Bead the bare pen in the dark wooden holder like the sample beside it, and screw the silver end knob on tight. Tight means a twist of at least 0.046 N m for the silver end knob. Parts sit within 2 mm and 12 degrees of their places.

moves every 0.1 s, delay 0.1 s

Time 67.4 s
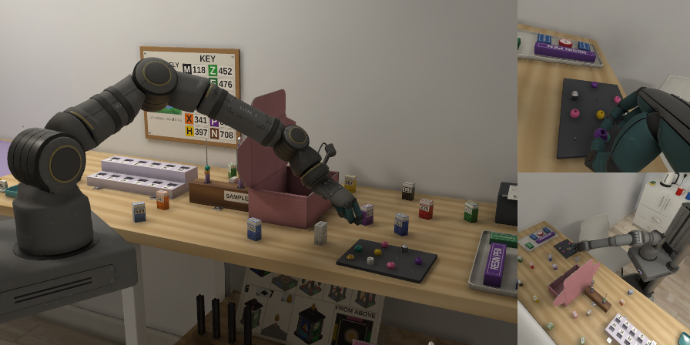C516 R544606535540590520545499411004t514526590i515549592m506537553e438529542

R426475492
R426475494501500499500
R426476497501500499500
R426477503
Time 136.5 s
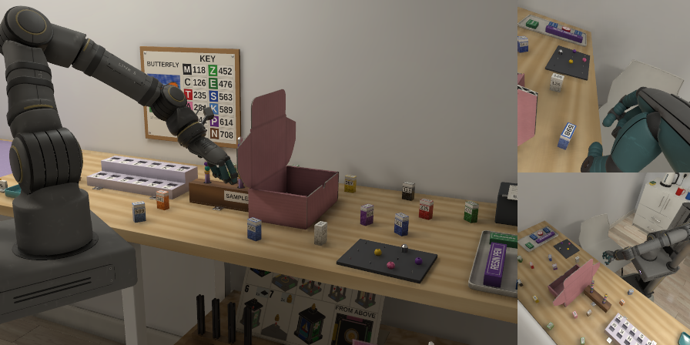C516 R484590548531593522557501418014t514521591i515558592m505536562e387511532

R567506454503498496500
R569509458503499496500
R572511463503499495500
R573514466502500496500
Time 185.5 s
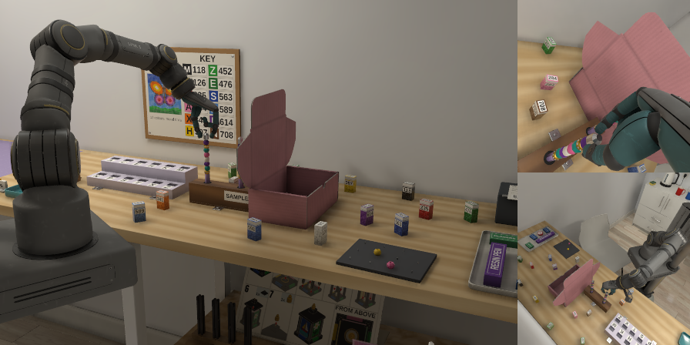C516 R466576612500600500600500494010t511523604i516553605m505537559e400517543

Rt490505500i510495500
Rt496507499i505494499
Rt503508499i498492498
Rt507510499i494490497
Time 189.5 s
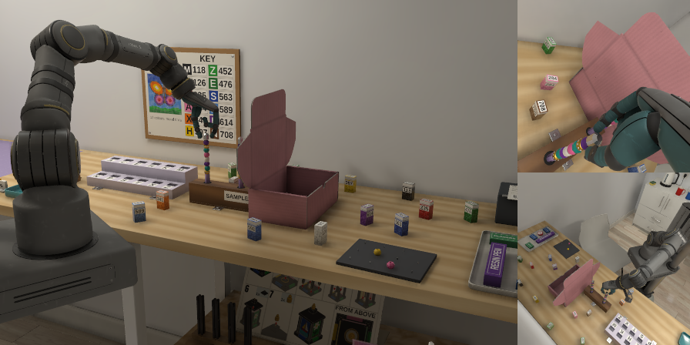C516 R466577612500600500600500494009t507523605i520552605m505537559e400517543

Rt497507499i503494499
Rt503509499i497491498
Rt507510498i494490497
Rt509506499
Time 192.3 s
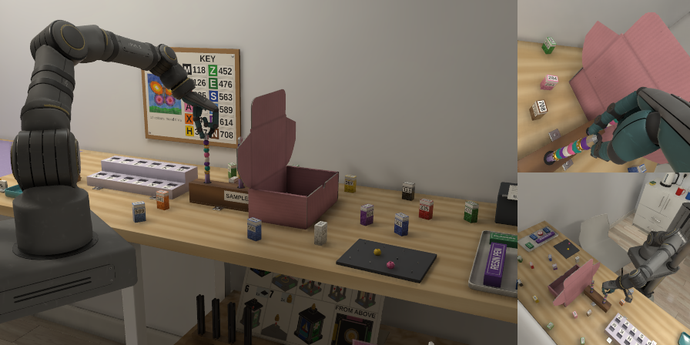C516 R466577612500600500600500494000t506529604i519546605m505537559e400517543

Rt509508497i497493497
Ri497493497
Rt507510497
hold
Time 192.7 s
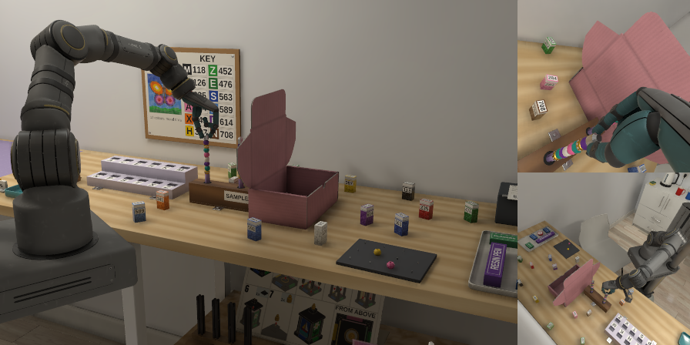C516 R466577612500600500600500494004t512527604i514548605m505537559e400517543

Rt503498500i499503500
Rt502495500i499505500
Rt500496500
Rt495498500i504503500
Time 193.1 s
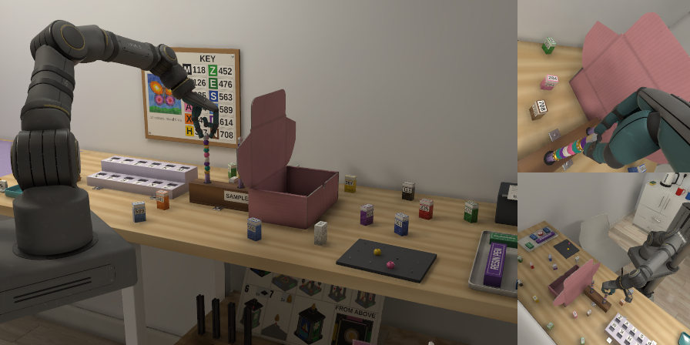C516 R466577612500600500600500494008t514524604i513551605m505537559e400517543

Rt490501500i508499500
Rt489504500i511496500
Rt492506500i507494500
Rt499508499i502493499
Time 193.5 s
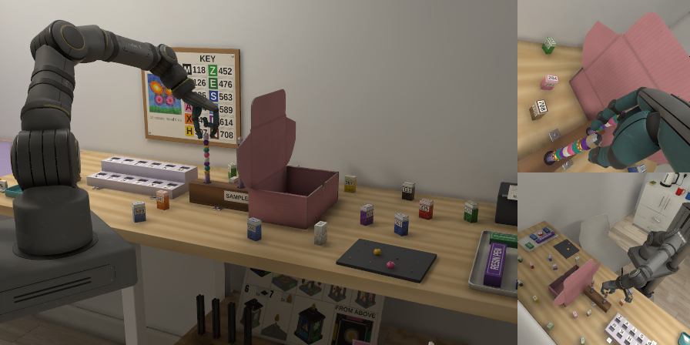C516 R466577612500600500600500494007t504525605i523551605m505537559e400517543

Rt505510499i496491498
Rt508510498i495490497
Rt508506499i496494498
hold
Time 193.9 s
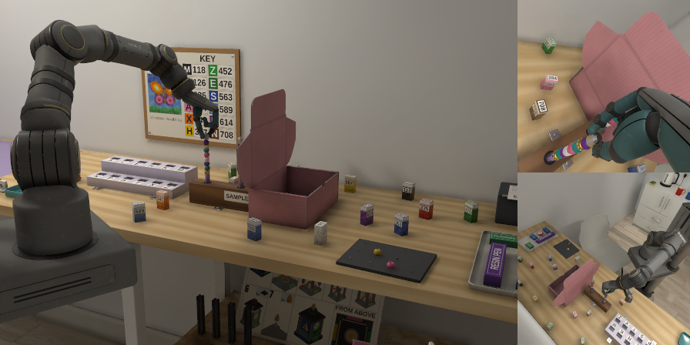C516 R466577612500600500600500494000t504531604i521544605m505537559e400517543

Rt508505499i497495498
Rt508506498i496495497
Rt509507498
Ri496494497
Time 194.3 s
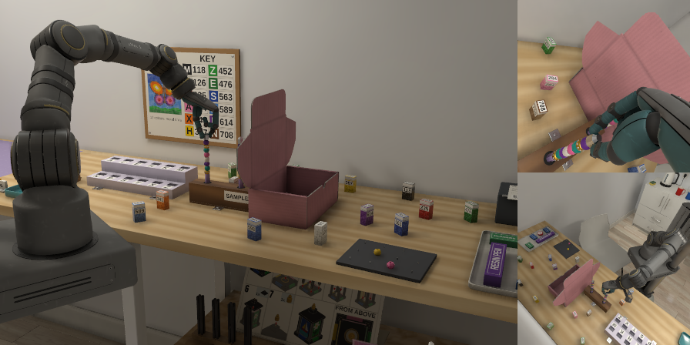C516 R466577612500600500600500494001t507528604i518547605m505537559e400517543

Rt508509497i497493497
hold
Rt506510497
Rt503499499i499501500
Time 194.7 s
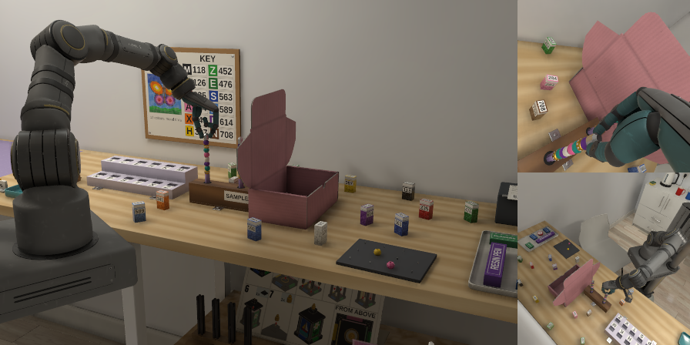C516 R466577612500600500600500494003t512527605i514548605m505537559e400517543

Rt503496499i499505500
Rt502496500i499505500
Rt498497500i502503500
Rt492500500i507500500
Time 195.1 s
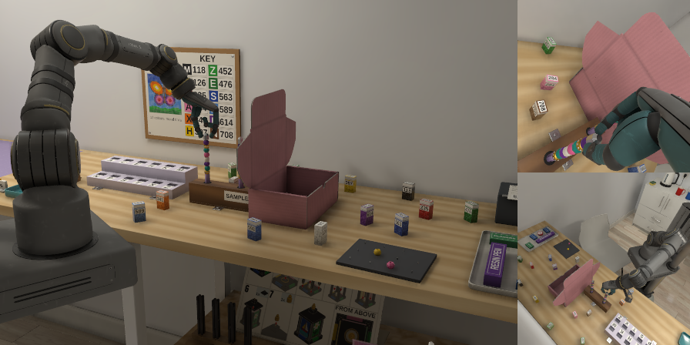C516 R466577612500600500600500494009t514523604i513552605m505537559e400517543

Rt488503500i510497500
Rt489505500i509495500
Rt495507500i504494500
Rt503509499i499492498
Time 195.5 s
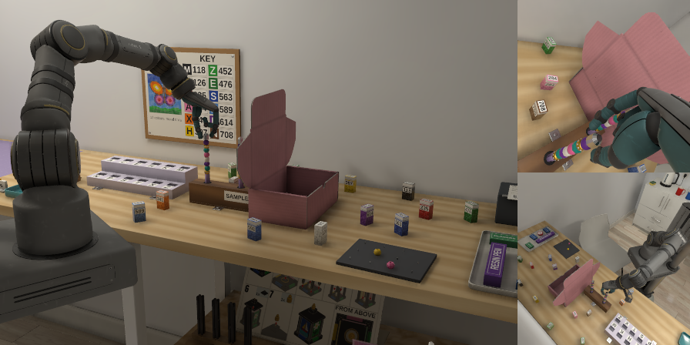C516 R466577612500600500600500494004t502527604i524549605m505537559e400517543

Rt508510499i495490498
Rt509506500i495492498
Rt508505499
Ri497495498
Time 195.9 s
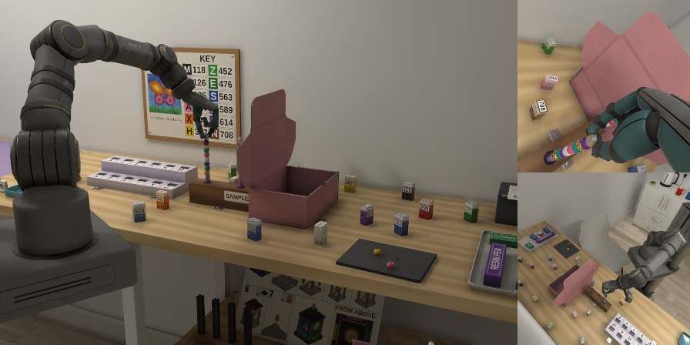C516 R466576612500600500600500494000t505530605i521545605m505537559e400517543

Rt508506498i497495497
Rt508507498i496494497
Rt508508498
Rt508508497i496493497
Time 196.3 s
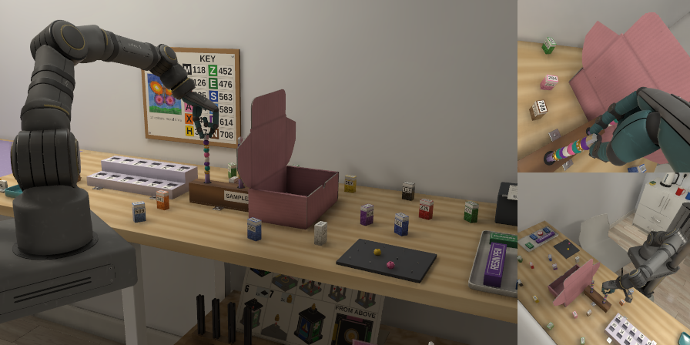C516 R466576612500600500600500494002t508528605i518547605m505537559e400517543

Rt508509497
hold
Rt503510497
Rt502505498i500496498
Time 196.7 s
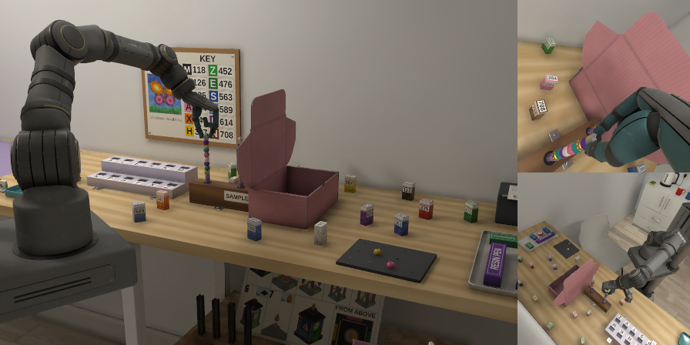C516 R466577612500600500600500494004t512527605i513548605m505537559e400517543

Rt502498499i500503499
Rt502496500i499505500
hold
Rt500497500
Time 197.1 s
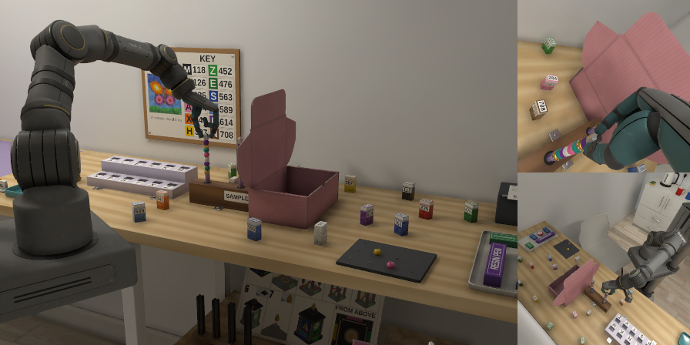C516 R466577612500600500600500494008t514524604i513551605m505537559e400517543

Ri500502500
hold
Rt500501500i500501500
Rt499501500i500501500m500500502
Ri500501500
Ri500500501m500499503
Rt500504500i500496500
hold
Ri501494500
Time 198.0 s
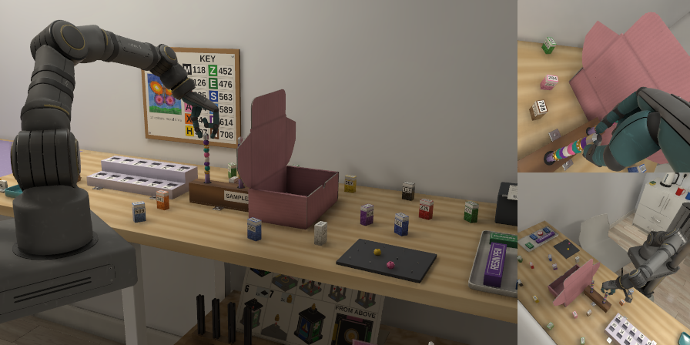C516 R466577612500600500600500494008t513524604i513553606m505536562e400517543

Rt500504500i501495500
Rt500499500i501495500
Rt500503499i500497498
Rt500507498i500493497m500500498
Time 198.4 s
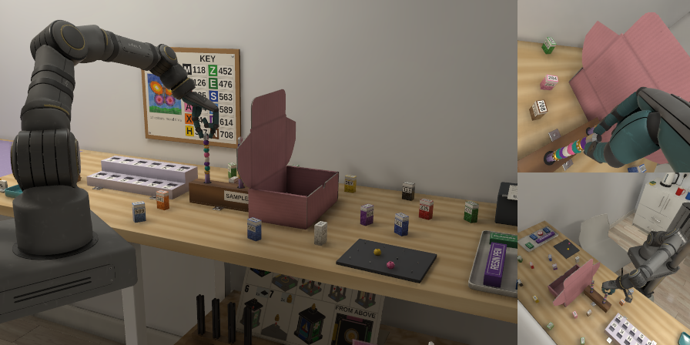C516 R466576612500600500600500494005t513526605i514549606m505536562e400517543

Rt501509498i501493497m500500497
hold
Rm500500497
Rm500500497
hold
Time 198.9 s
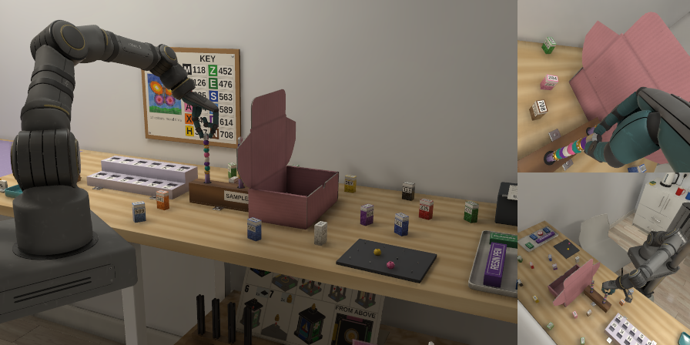C516 R466577612500600500600500494003t513527604i514549605m505536559e400517543

hold
Rm500500497
hold
hold
Rm500501498
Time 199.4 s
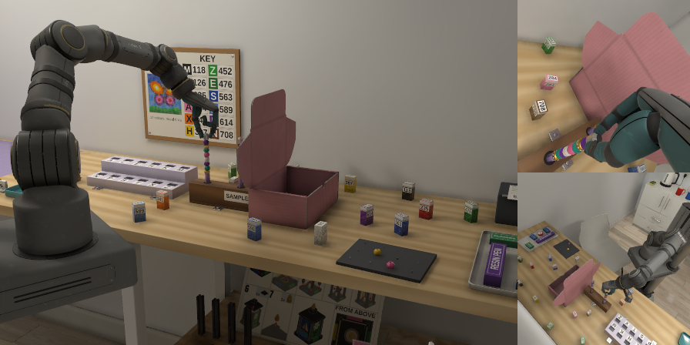C516 R466577612500600500600500494003t513527604i514549605m506536555e400517543

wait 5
Rt501506498i501494498m500500501
Rt500497500i500503500m500500502
Rt499495500i500505500
Rt496496500i503504500m500500502
Rt492500500i507500500m500500502
Rt490504500i510497500
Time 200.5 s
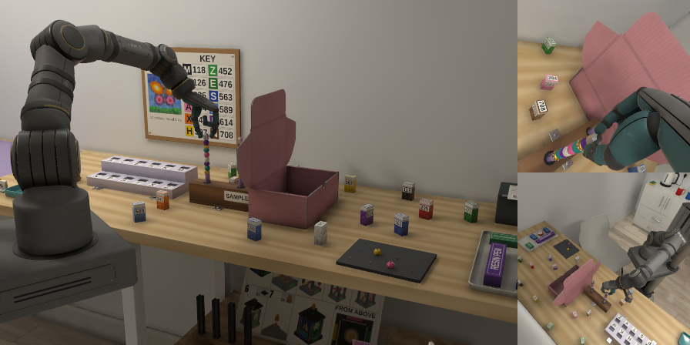C516 R466577612500600500600500494010t511523604i515553605m506537556e400517543

Rt491505500i509495500m500500502
Rt497507500i503494500
Rt504508499i498491498
Rt508510499i494489497m500500501
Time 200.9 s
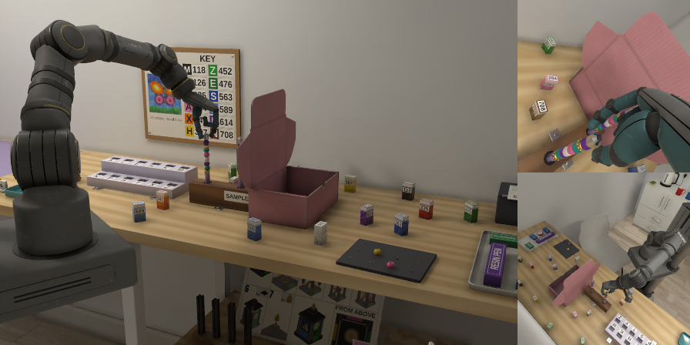C516 R466577612500600500600500494002t502528604i524547605m506537558e400517543

Rt509506500i495492498
Rt508505499i496495498
hold
Rt508506498i497494497
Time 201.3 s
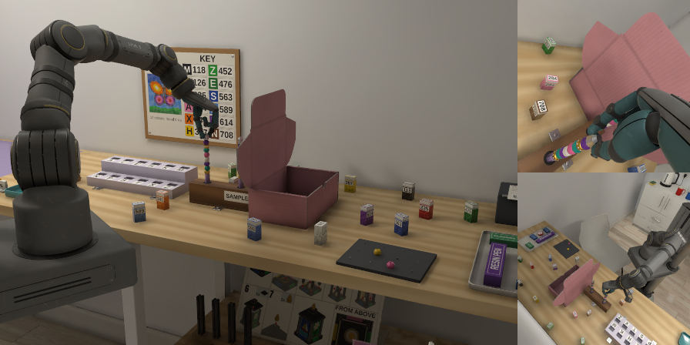C516 R466576612500600500600500494000t506529605i520545605m506537558e400517543

Rt508507498i496494497
Rt508508498m500500501
Rt508508497i496493497
Rt508509497
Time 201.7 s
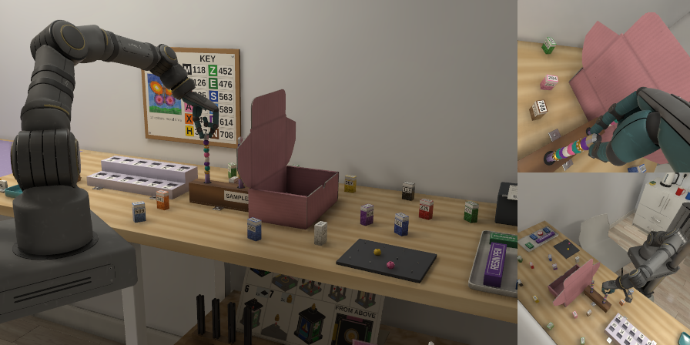C516 R466577612500600500600500494002t508527605i517547605m506537559e400517543

hold
Rt503500500i499501500
Rt501497500i499504500
Rt501496500i499505500
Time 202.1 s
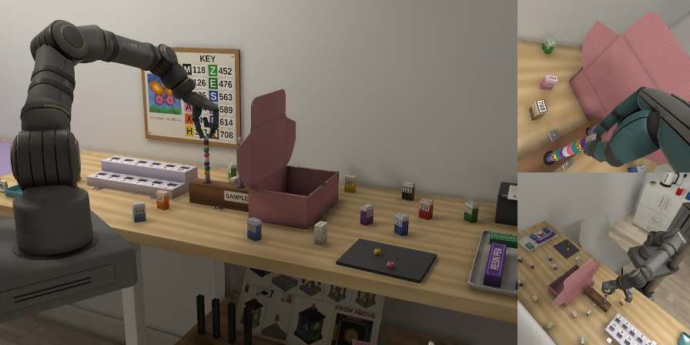C516 R466577612500600500600500494005t513526605i513549606m506537559e400517543

Rt499497500i502504500
Rt494499500i506501500
Rt490502500i510498500
Rt489505500i510495500
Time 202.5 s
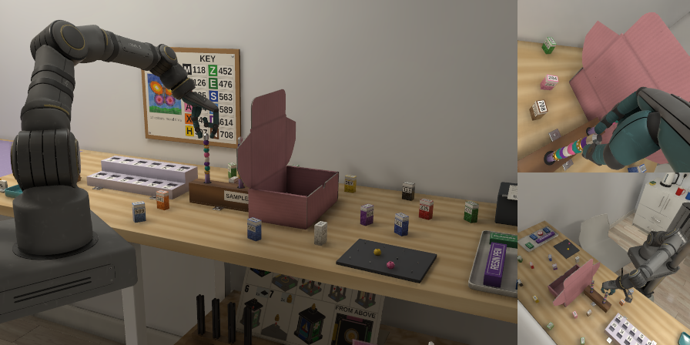C516 R466577612500600500600500494010t511523605i517553606m506537559e400517543

Rt494506499i506494499
Rt501508499i500492499
Rt506510499i495490498
Rt507510499i494490497
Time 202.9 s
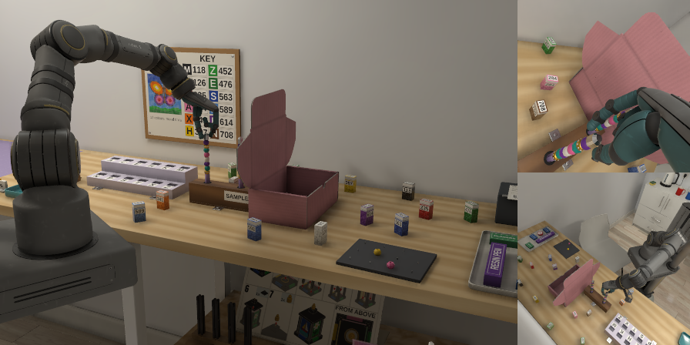C516 R466577612500600500600500494001t503528604i524547605m506537559e400517543

Rt508506499i496494498
hold
Rt508505498i497495497
Rt508506498i496495497
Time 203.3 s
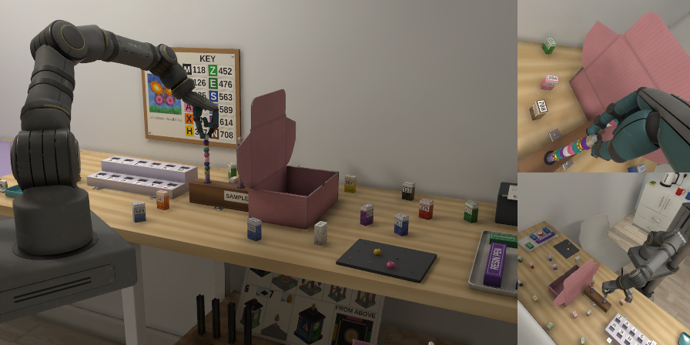C516 R466576612500600500600500494000t506529605i521544605m506537559e400517543

Rt509507498i496494497
Ri496494497
Rt508509497
Rt507510497i498492497
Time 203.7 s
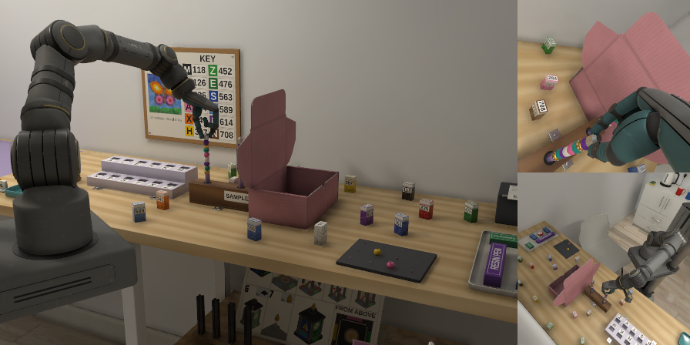C516 R466577612500600500600500494003t509527605i517547605m506537559e400517543

hold
Rt502498500i498502500
Rt501495500i498505500
Rt500496500i500505500
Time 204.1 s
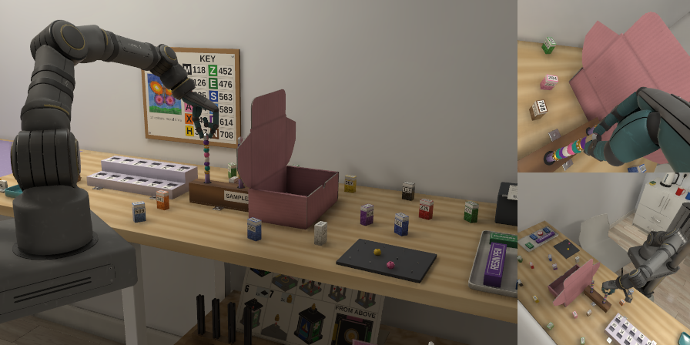C516 R466577612500600500600500494005t514526605i513549605m506537559e400517543

Rt496498500i504503500
Rt491501500i509499500
Rt489504500i511496500
Rt491506499i508494499
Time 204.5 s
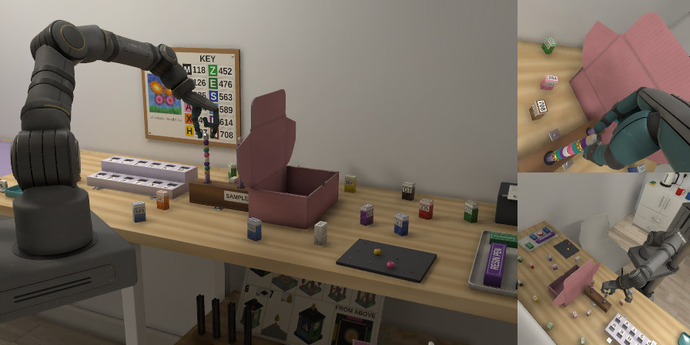C516 R466577612500600500600500494009t508523605i519552605m506537559e400517543

Rt498507499i502493499
Rt504509499i496491498
Rt508510499i494490498
Rt508506499i495493498
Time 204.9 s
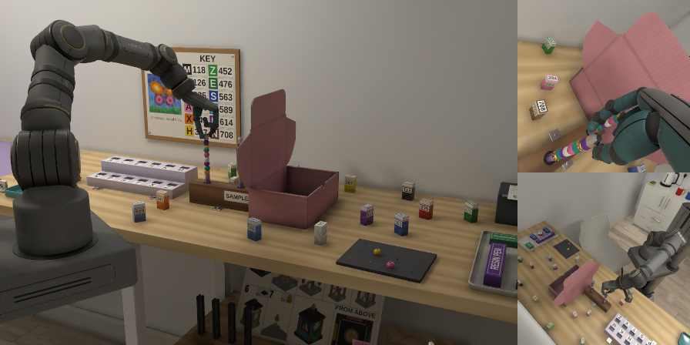C516 R466577612500600500600500494000t504530604i523545605m506537559e400517543

Ri497495498
Rt508506499
Rt508507498i497495497
Rt508507498i496494497
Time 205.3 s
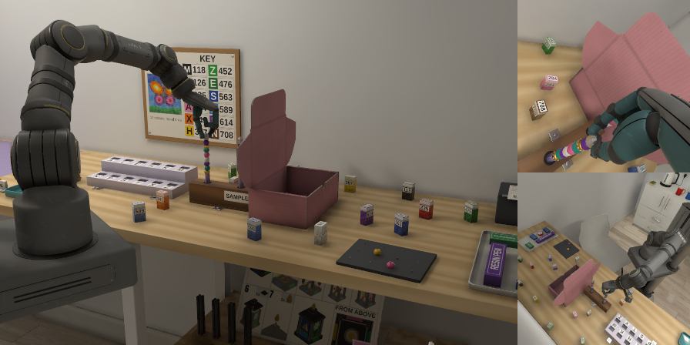C516 R466576612500600500600500494000t506529605i520545605m506537559e400517543

Rt509507497
Rt508508497i497493497
Rt508509497i498492497
Rt506510497
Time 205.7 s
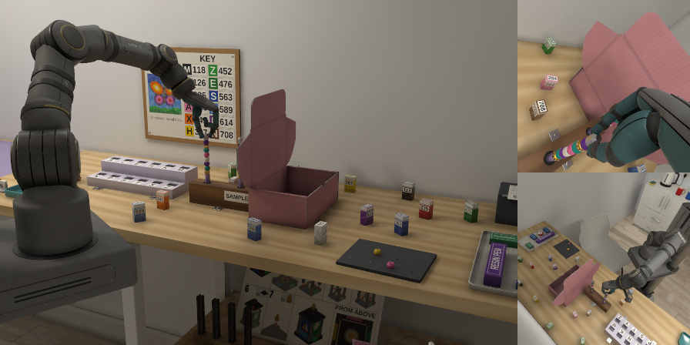C516 R466577612500600500600500494003t511527604i516548605m506537559e400517543

Rt503500500i498502500
Rt502497500i499504500
Rt501496500i499505500
Rt498497500i502503500
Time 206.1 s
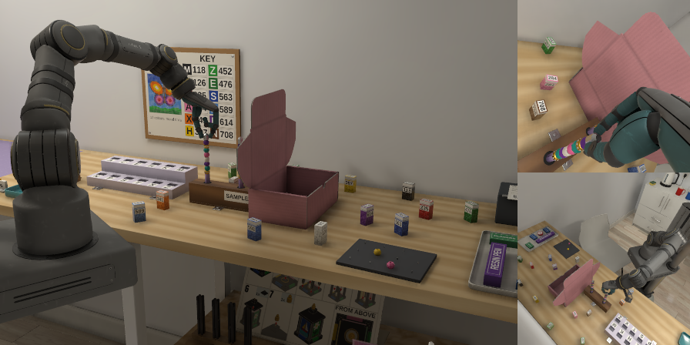C516 R466577612500600500600500494007t514525605i513551605m506537559e400517543

Rt492499500i506501500
Rt489503500i510497500
Rt489505500i510495500
Rt495507499i505494499
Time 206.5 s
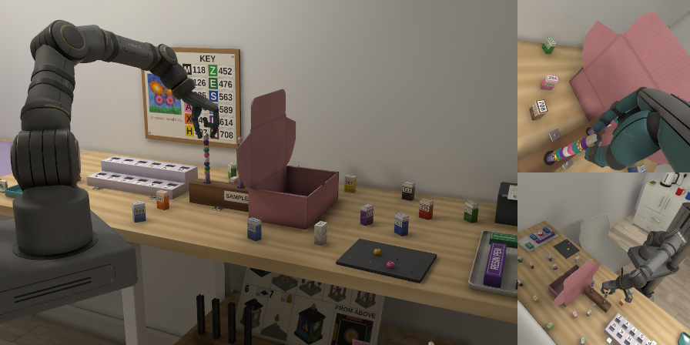C516 R466577612500600500600500494009t508523605i519552605m506537559e400517543

Rt502508499i499492498
Rt507510499i494490498
Rt509507499i495492498
hold
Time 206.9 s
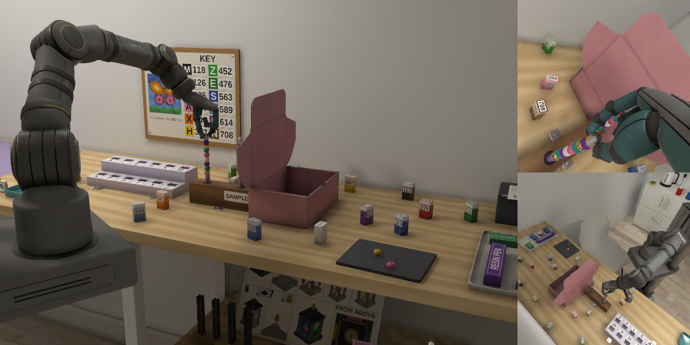C516 R466577612500600500600500494000t504530604i522544604m506537559e400517543

Rt508505499i497495498
Ri497495497
Rt508507498i496494497
Rt509507498i496494497
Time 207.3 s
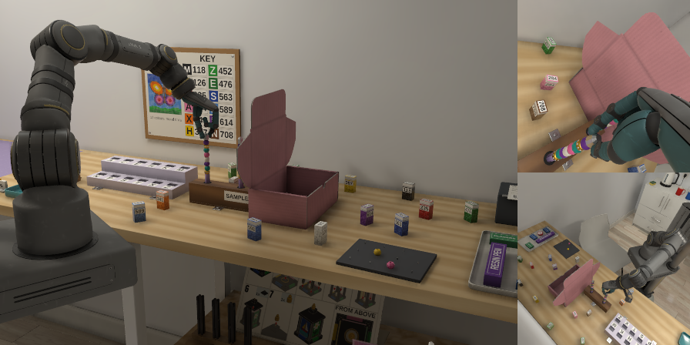C516 R466576612500600500600500494000t506529605i520545605m506537559e400517543

Rt509508497
Ri497493497
Rt507510497
Rt504500500i498501500
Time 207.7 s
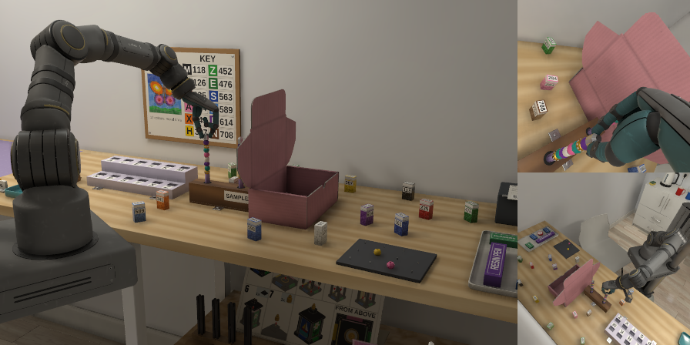C516 R466577612500600500600500494003t511527605i516548605m506537559e400517543

Rt502498500i499503500
Rt501496500i499505500
Rt499496500i500504500
Rt495498500i505502500
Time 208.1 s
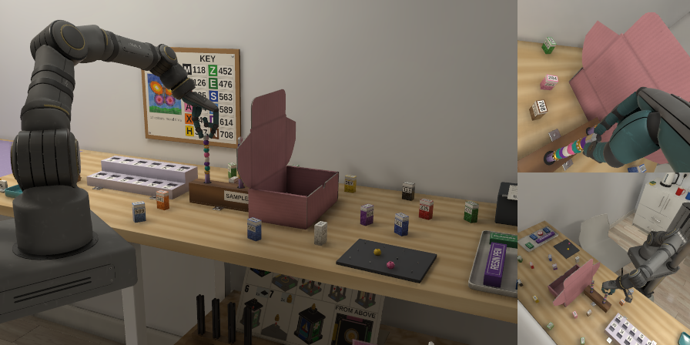C516 R466577612500600500600500494008t514524605i513552605m506537559e400517543

Rt490502500i509498500
Rt489505500i511495500
Rt493506499i507494499
Rt499508499i501493499
